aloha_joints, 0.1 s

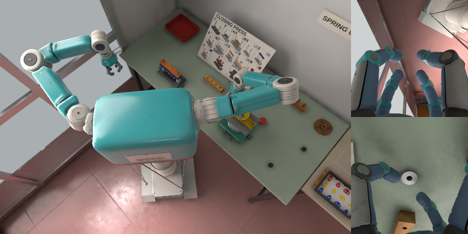R joints 23 100 -58 121 79 -52 -66, 274 -486 18, 0 1 -100, -18 98 1, 34, tips 0 -24 111, 97 0 108, 0 23 111, -96 0 109. L joints 95 61 -67 122 -72 93 -28, 360 174 285, 0 0 -100, -34 -94 0, 32, tips 0 23 123, 23 0 123, 0 -22 123, -23 0 123. Torso joints 417. Base. Camera -363 -153 1258, 40 3 -92, -7 -100 -6
[1.656, 1.064, -1.171, 2.125, -1.258, 1.622, -0.481, 0.25, 0.000, 0.023, 0.123, 0.023, 0.000, 0.123, 0.000, -0.022, 0.123, -0.023, 0.000, 0.123, 0.393, 1.747, -1.020, 2.114, 1.370, -0.900, -1.146, 0.27, 0.000, -0.024, 0.111, 0.097, 0.000, 0.108, 0.000, 0.023, 0.111, -0.096, 0.000, 0.109, 0.417, 0.000, 0.000, 0.000]

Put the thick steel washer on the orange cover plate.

[1.656, 1.065, -1.171, 2.125, -1.258, 1.622, -0.480, 0.25, 0.000, 0.023, 0.124, 0.023, 0.000, 0.123, 0.000, -0.022, 0.123, -0.022, 0.000, 0.123, 0.377, 1.700, -1.034, 2.082, 1.324, -0.889, -1.133, 0.27, 0.000, -0.024, 0.111, 0.097, 0.000, 0.108, 0.000, 0.023, 0.111, -0.097, 0.000, 0.108, 0.417, 0.000, 0.000, 0.000]
